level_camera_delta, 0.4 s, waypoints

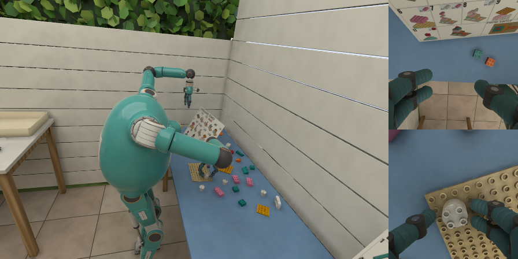R 156 794 1038, -1 100 1, -100 -1 10, 41, tips 0 -29 145, 12 28 146, -12 29 146. L -5 493 1499, 0 100 0, 24 0 -97, 50, tips 0 34 146, 12 -33 147, -12 -33 147. Base. Camera 827, 4 42 90, 100 -9 0

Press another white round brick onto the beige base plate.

R536432482500500500501t500500500i500500500m500501500 L500500500501500500501t500499500i500500500m500500500 B499500500
